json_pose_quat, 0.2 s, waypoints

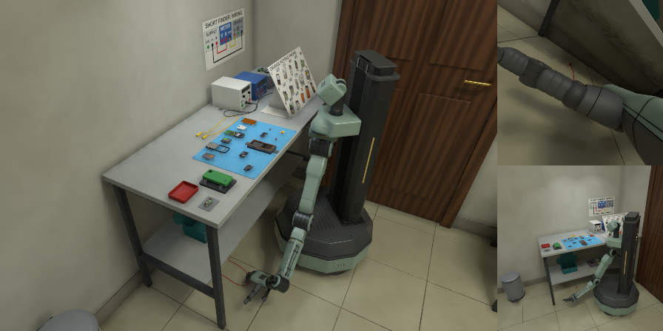R 484 281 11, 10 -15 -98, 51 -84 18, 97, tips 150 11 43, 27 126 149, 11 129 149, -16 126 146. Base. Camera 706 1368 1668, -14 -80 -59, -98 18 -1
{"arm": {"position": [0.484, 0.281, 0.011], "rotation": [0.087, 0.958, 0.271, 0.026], "gripper": 0.097, "thumb": [0.150, 0.011, 0.043], "index": [0.027, 0.126, 0.149], "middle": [0.011, 0.129, 0.149], "ring": [-0.016, 0.126, 0.146]}, "base": [0.000, 0.000, 0.000]}

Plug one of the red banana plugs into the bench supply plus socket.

{"arm": {"position": [0.493, 0.271, 0.026], "rotation": [0.085, 0.959, 0.271, 0.027], "thumb": [0.150, 0.011, 0.044], "index": [0.027, 0.125, 0.149], "middle": [0.007, 0.127, 0.150], "ring": [-0.016, 0.126, 0.145]}, "base": [0.000, 0.000, 0.001]}
